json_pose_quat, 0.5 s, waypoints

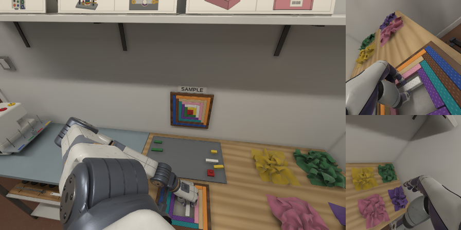R 594 35 522, 0 0 -100, 100 0 0, 96, tips 15 -12 123, 21 106 124, 4 106 125, -13 107 122, -28 104 102. L 309 299 35, 5 -1 -100, -79 61 -5, 5, tips 15 -33 124, 16 -61 125, 7 -45 63, -10 -43 56, -22 -42 51. Base. Camera 95 75 738, 42 70 -58, 86 -52 0
{"right": {"position": [0.594, 0.035, 0.522], "rotation": [0.000, 0.707, 0.707, 0.000], "gripper": 0.096, "thumb": [0.015, -0.012, 0.123], "index": [0.021, 0.106, 0.124], "middle": [0.004, 0.106, 0.125], "ring": [-0.013, 0.107, 0.122], "little": [-0.028, 0.104, 0.102]}, "left": {"position": [0.309, 0.299, 0.035], "rotation": [0.022, -0.439, 0.898, -0.015], "gripper": 0.005, "thumb": [0.015, -0.033, 0.124], "index": [0.016, -0.061, 0.125], "middle": [0.007, -0.045, 0.063], "ring": [-0.010, -0.043, 0.056], "little": [-0.022, -0.042, 0.051]}, "base": [0.000, 0.000, 0.000]}

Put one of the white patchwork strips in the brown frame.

{"right": {"position": [0.595, 0.035, 0.522]}, "left": {"position": [0.310, 0.301, 0.025], "rotation": [0.007, -0.439, 0.898, -0.025], "gripper": 0.000, "thumb": [0.017, -0.044, 0.121], "index": [0.018, -0.050, 0.122], "ring": [-0.010, -0.044, 0.055], "little": [-0.021, -0.041, 0.052]}}
